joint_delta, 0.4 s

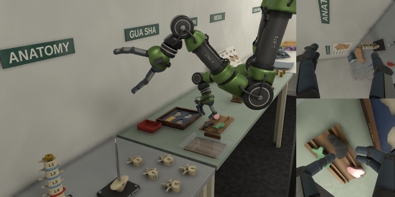R joints 19 0 77 14 -111 21, 381 -299 57, 5 -2 -100, 77 -64 5, 44, tips 0 -31 129, 12 30 131, -12 30 131. L joints 17 5 135 1 -108 0, 569 371 504, 91 28 -32, -30 -10 -95, 126, tips 0 75 145, 12 -74 147, -12 -74 147. Torso joints 832. Base. Camera 196 1210 722, 32 -89 -33, -95 -32 -6

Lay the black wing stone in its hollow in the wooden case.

R527495487552514584501t500500500i500500500m500500500 L500500500500500500500 B500500500
